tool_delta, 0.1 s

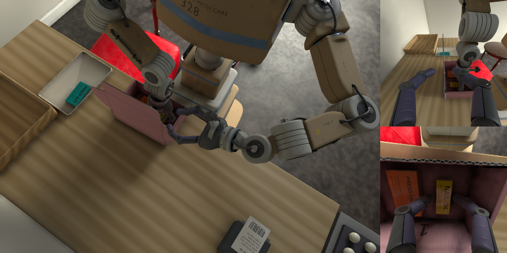R -50 914 419, 0 100 0, 87 0 -49, 38, tips 0 -28 146, 0 27 146. L 5 655 293, -80 38 46, 49 0 87, 35, tips 0 26 146, 0 -25 146. Base. Camera 945, 6 92 39, 100 -6 0

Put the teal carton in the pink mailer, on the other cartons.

R500499457500500500499t500500500i500500500 L500500500500500500501t500500500i500499500 B500500500
